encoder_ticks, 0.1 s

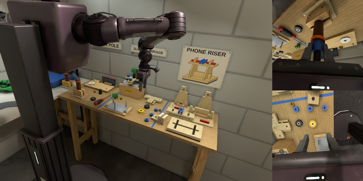R joints 106 64 -127 115 -67 -3 -129, 401 -299 211, 0 0 -100, -100 5 0, 50. L joints 87 86 -129 124 -20 -14 -109, 390 258 162, 41 -34 -85, 63 77 0, 29. Torso joints 874. Base. Camera -466 -650 649, 82 37 -44, 44 -90 5
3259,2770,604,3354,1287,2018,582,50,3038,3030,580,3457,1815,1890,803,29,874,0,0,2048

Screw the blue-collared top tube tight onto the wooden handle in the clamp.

3259,2770,604,3354,1287,2018,582,50,3045,3021,594,3423,1774,1974,709,0,874,0,0,2048
